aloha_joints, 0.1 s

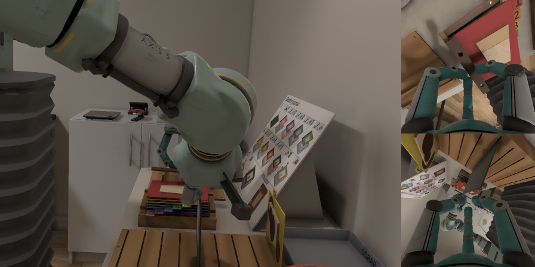R joints 97 60 -124 88 -37 58 -23, 504 -247 968, 7 80 -60, -100 8 0, 16, tips 0 -16 146, 14 8 146, -13 8 146. L joints 79 29 -92 98 -125 93 -53, 494 87 890, -1 -13 -99, -9 -99 13, 14, tips 0 22 133, 5 -7 132, -12 -7 130. Torso joints 401. Base. Camera 414 -905 1168, 12 98 -18, 99 -11 6
[1.379, 0.504, -1.603, 1.709, -2.185, 1.616, -0.931, 0.10, 0.000, 0.022, 0.133, 0.005, -0.007, 0.132, -0.012, -0.007, 0.130, 1.700, 1.041, -2.157, 1.543, -0.647, 1.018, -0.396, 0.11, 0.000, -0.016, 0.146, 0.014, 0.008, 0.146, -0.013, 0.008, 0.146, 0.401, 0.000, 0.000, 0.000]

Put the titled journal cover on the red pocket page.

[1.378, 0.506, -1.603, 1.714, -2.192, 1.611, -0.927, 0.00, 0.000, 0.018, 0.131, 0.003, -0.002, 0.129, -0.011, -0.007, 0.130, 1.696, 1.044, -2.157, 1.550, -0.649, 1.005, -0.397, 0.12, 0.000, -0.017, 0.146, 0.014, 0.008, 0.146, -0.013, 0.008, 0.146, 0.401, 0.000, 0.000, 0.000]
